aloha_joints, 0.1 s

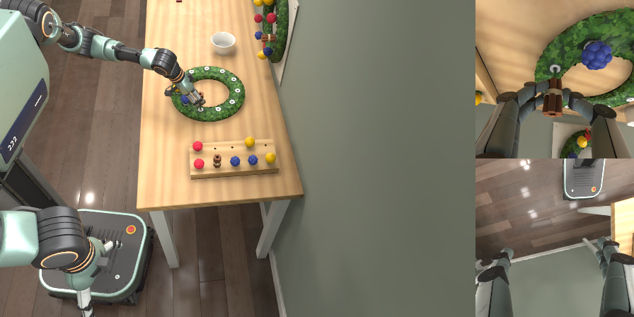R joints -14 144 126 -50 49 118, 397 -331 342, 0 0 -100, 0 100 0, 126, tips 0 -75 146, 12 74 147, -12 74 147. L joints -11 43 113 24 -73 -46, 470 438 99, 45 20 -87, -44 90 -2, 18, tips 0 18 145, 12 -17 147, -12 -18 146. Torso joints 798. Base. Camera 644 -484 1048, 0 57 -82, 99 9 6
[-0.196, 0.758, 1.976, 0.411, -1.278, -0.799, 0.15, 0.000, 0.018, 0.145, 0.012, -0.017, 0.147, -0.012, -0.018, 0.146, -0.250, 2.508, 2.200, -0.867, 0.849, 2.051, 1.00, 0.000, -0.075, 0.146, 0.012, 0.074, 0.147, -0.012, 0.074, 0.147, 0.798, 0.000, 0.000, 0.000]

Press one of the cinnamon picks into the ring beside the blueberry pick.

[-0.197, 0.722, 1.945, 0.384, -1.254, -0.824, 0.03, 0.000, -0.001, 0.137, 0.012, 0.000, 0.140, -0.012, -0.002, 0.140, -0.252, 2.510, 2.199, -0.864, 0.848, 2.049, 1.00, 0.000, -0.075, 0.146, 0.012, 0.074, 0.147, -0.012, 0.074, 0.147, 0.798, 0.000, 0.000, 0.000]
